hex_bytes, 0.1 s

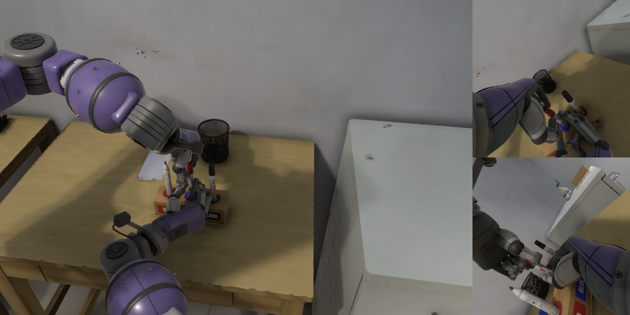R -101 592 629, 1 -1 100, 100 4 -1, 6, tips 19 37 124, 21 57 126, 9 57 125, -11 42 56. L -103 563 636, 0 100 0, -26 0 -97, 13, tips 17 -27 106, 17 -67 108, 6 -43 74, -10 -40 66. Base. Camera 1428, 0 63 77, 100 0 0

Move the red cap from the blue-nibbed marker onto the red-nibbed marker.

800800800800800800FFF8008008008008008008008008008008008007FE80680F800800800EBB8017E780080082080080080080D800800800800800800
